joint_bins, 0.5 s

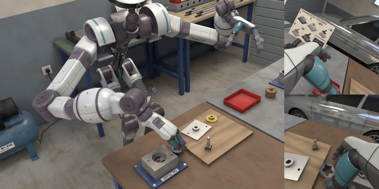R joints 95 55 -54 103 -113 61 -136, 827 -220 52, -1 36 -93, 100 9 2, 44, tips 21 14 153, 22 102 155, 8 54 93. L joints 69 59 -1 132 57 -86 101, 686 308 273, 46 -65 -61, -76 -64 12, 119, tips 21 13 152, 30 -130 154, 6 -130 154. Torso joints 286. Camera 1495 -694 810, -75 39 -53, 52 85 -11

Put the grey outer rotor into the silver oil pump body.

123 126 126 128 122 124 131 94 128 128 128 128 128 128 128 128 128 128 128 128 128 128 128 128 255 128 128 128 128 128 128 128 128 128 128
